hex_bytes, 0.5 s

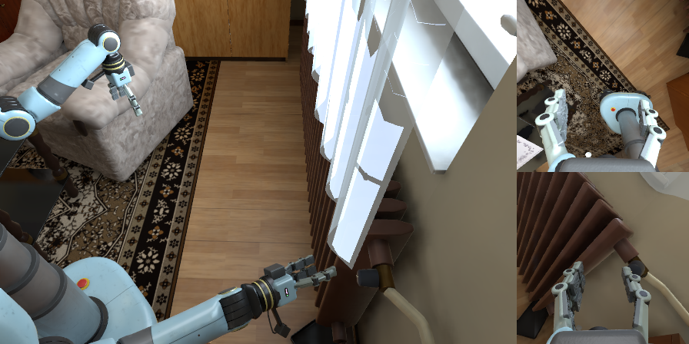R 134 748 354, 85 22 48, 48 -69 -54, 62. L -429 703 896, 0 100 0, 68 0 -73, 104. Camera 1493, -1 76 65, 100 1 0

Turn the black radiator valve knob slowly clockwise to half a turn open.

7A09568344005E1686672800800800800800800000
